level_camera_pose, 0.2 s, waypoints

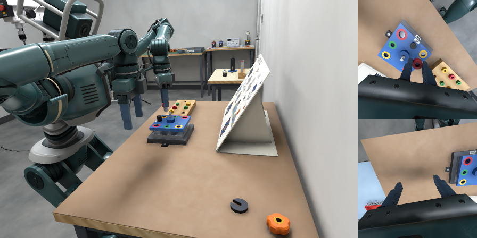R -145 231 608, -1 100 0, 16 0 99, 81. L -73 269 863, 0 100 0, -26 0 97, 25. Base. Camera 395, -3 37 93, 100 7 0
R464558402499600500516500599081 L482567466500600500474500597025 B500500500

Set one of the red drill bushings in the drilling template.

L476567454500600500474500597000
